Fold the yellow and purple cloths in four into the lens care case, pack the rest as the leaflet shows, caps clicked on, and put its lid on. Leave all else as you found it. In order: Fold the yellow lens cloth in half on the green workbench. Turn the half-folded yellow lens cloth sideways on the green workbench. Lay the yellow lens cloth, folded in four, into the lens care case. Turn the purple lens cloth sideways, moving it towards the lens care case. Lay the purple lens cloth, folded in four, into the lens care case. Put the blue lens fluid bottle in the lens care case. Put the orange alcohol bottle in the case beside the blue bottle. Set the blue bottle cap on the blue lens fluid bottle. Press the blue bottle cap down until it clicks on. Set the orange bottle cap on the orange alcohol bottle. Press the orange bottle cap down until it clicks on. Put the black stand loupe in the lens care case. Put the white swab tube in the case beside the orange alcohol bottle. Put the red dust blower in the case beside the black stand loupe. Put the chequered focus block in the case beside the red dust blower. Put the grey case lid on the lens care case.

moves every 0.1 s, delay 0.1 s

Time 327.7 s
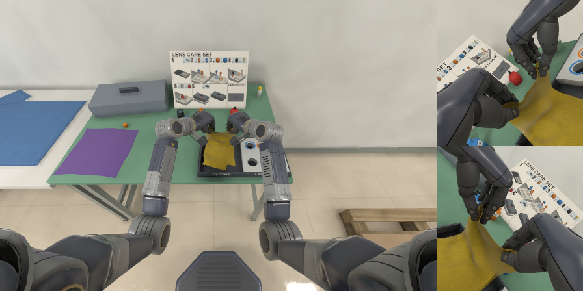C553 R513635374482593533454462581000t515541625i522554627m504552626r488545621l472549609e540629266 L491635374522593530445537425000t515459625i522446627m503448626r488453622l472451609e453628270 E500552

R501506488500500500500 L500506488
R500506487 L499506488
R500506488 L500506488
R501507488 L500506488501500500500
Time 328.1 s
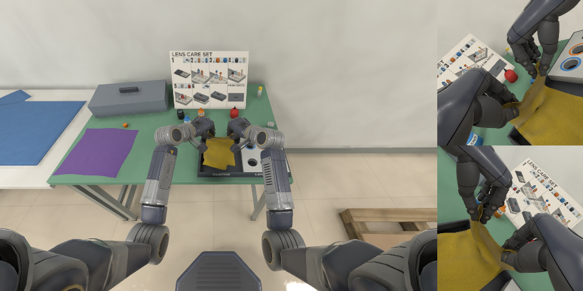C553 R513638368481593532454463581000t515541625i522554627m504552626r488545621l472549609e541631261 L491638369522593530445537425000t515459625i522446627m503448626r488453622l472451609e452630265 E500552

R501508488 L499508488
R500508489501500500500 L499508488
R500508489 L500508489
R501509489 L500508489
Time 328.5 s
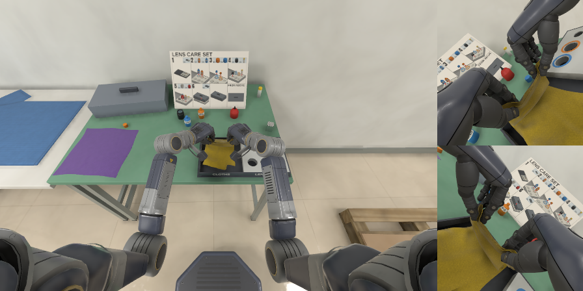C553 R513642363481593533454462580000t515541625i522554627m504552626r488545621l472549609e544633254 L491642363523593531445538425000t515459625i522446627m503448626r488453622l472451609e451633258 E500552

R501508489501500501500 L500508489
R500508489 L500509489501500499500
R500509489 L500509489
R500509489 L500508489
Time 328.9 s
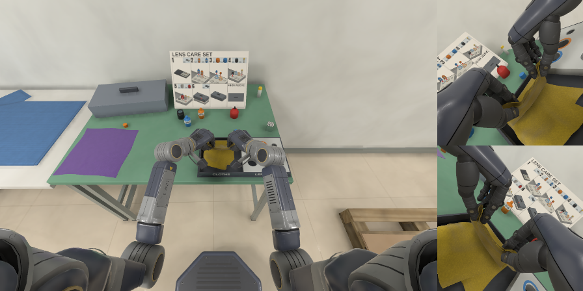C553 R513646359481592534454461580000t515541625i522554627m504552626r488545621l472549609e545634250 L491646359523592531445539426000t515459625i522446627m503448626r488453622l472451609e450634254 E500552

R500508489501500500500 L500508489501500500500
R501509489 L499509489
R501509489501500501500 L499509489501500499500
R500509490501500501500 L500508490
